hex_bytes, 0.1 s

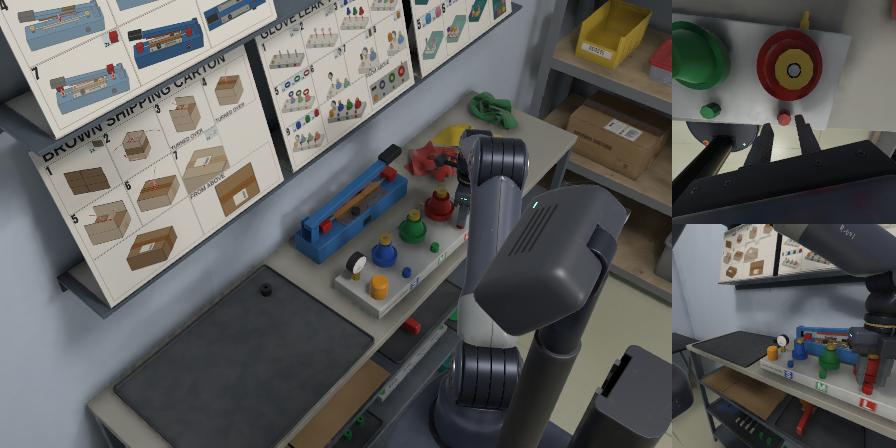R 321 1194 1216, 0 100 0, 34 0 94, 33. Base. Camera 2114, 0 71 70, 100 0 0

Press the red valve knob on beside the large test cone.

7897D3724800800800B2B800800800
